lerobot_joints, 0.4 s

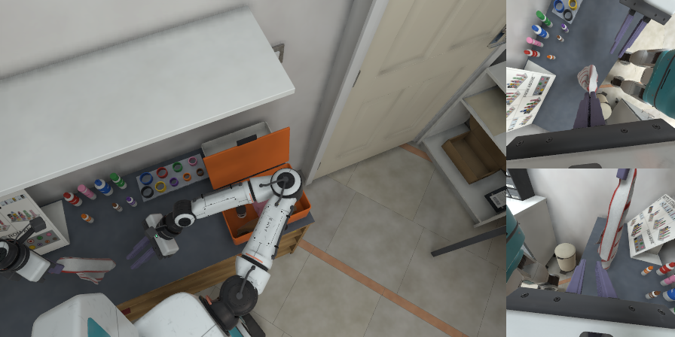R joints 98 69 -107 135 110 -31 -30, 351 -55 215, 13 80 -59, 99 -16 0, 24. L joints 133 23 -106 90 129 -93 -6, 418 85 367, 0 0 -100, -93 -37 0, 2. Torso joints 356. Base. Camera -13 -242 1281, 31 -26 -91, -65 -76 -1
{"right_j1.pos": 98.0, "right_j2.pos": 68.9, "right_j3.pos": -106.5, "right_j4.pos": 134.8, "right_j5.pos": 110.1, "right_j6.pos": -30.8, "right_j7.pos": -30.2, "right_grip.pos": 18, "left_j1.pos": 133.4, "left_j2.pos": 22.7, "left_j3.pos": -106.3, "left_j4.pos": 90.1, "left_j5.pos": 129.4, "left_j6.pos": -93.0, "left_j7.pos": -5.5, "left_grip.pos": 2, "t1.pos": 356.3, "forward.pos": 0.0, "left.pos": 0.0, "turn_left.pos": 0.0}

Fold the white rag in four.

{"right_j1.pos": 96.0, "right_j2.pos": 68.3, "right_j3.pos": -106.1, "right_j4.pos": 132.8, "right_j5.pos": 111.9, "right_j6.pos": -29.8, "right_j7.pos": -33.8, "right_grip.pos": 21, "left_j1.pos": 136.4, "left_j2.pos": 21.6, "left_j3.pos": -109.7, "left_j4.pos": 91.0, "left_j5.pos": 132.3, "left_j6.pos": -90.7, "left_j7.pos": 10.6, "left_grip.pos": 2, "t1.pos": 356.6, "forward.pos": 0.0, "left.pos": 0.0, "turn_left.pos": 0.0}
